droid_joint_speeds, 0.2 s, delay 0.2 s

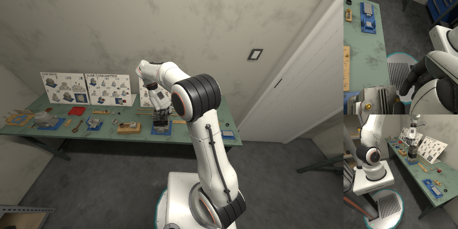R joints -32 31 81 -44 112 125, 544 257 1047, 13 17 -98, -61 -76 -21, 5, tips 25 48 154, 25 86 156, 9 63 96, -15 59 85, -31 58 78. Torso joints 571. Base. Head 3 49. Camera 19 162 1634, 65 3 -76, 5 -100 0

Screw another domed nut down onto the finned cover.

[-0.51, -0.06, 0.45, -1.12, -0.29, -0.77, 0.97, 0.000, 0.000, 0.000, 0.000, 0.000, 0.000, 0.002, -0.002, 0.011, -0.001, 0.001, 0.006, -0.002, 0.001, 0.006, 0.001, 0.000, 0.000, 0.00, 0.00, 0.00]
